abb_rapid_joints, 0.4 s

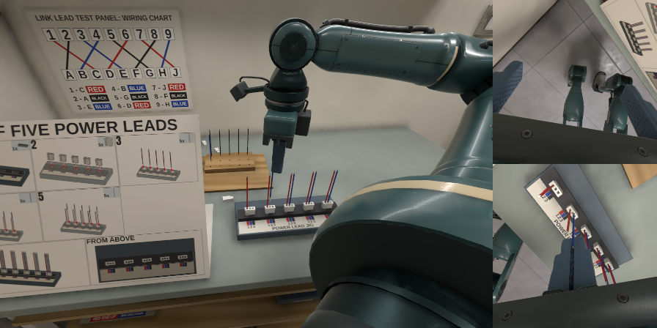R joints 1 108 21 128 117 -95 10, 301 -334 164, 1 0 -100, 54 -84 0, 1. L joints 140 38 -120 85 -53 98 -141, 460 233 269, 0 0 -100, 0 -100 0, 110. Torso joints 260. Base. Head -43 35. Camera 94 -60 405, 60 -55 -58, -68 -73 0
T_ROB_R: MoveAbsJ [0.9,107.6,20.7,127.9,117.1,-94.8,9.8], vmax, fine, tool0;
T_ROB_R: g_MoveTo 1.4;
T_ROB_L: MoveAbsJ [139.8,38.2,-119.8,85.0,-53.3,98.2,-140.7], vmax, fine, tool0;
T_ROB_L: g_MoveTo 110.0;
Set_torso [259.9];
Set_base [0.0,0.0,0.0];
Set_head [-42.7,35.1];

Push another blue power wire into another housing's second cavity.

T_ROB_R: MoveAbsJ [0.7,107.0,20.1,128.8,116.5,-94.5,10.5], vmax, fine, tool0;
T_ROB_R: g_MoveTo 0.0;
